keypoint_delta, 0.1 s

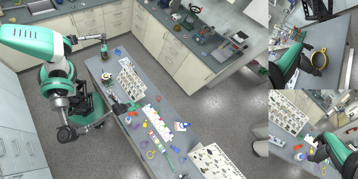R 46 893 300, 0 100 0, 80 0 60, 36, tips 15 12 124, 15 81 125, 7 44 74, -10 40 66, -22 39 59. L -244 1162 1048, 14 99 -3, 16 1 99, 96, tips 15 10 123, 23 -103 125, 6 -103 126, -10 -40 66, -22 -39 60. Base. Camera 1214, 9 88 46, 99 -10 0

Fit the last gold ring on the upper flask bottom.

R500500500504501503496501498t500499500i500500500m500500499r500500500l500500500 L500508499502499502502502502t500500501i500500500m500500500r500500499l500500500 B500500500
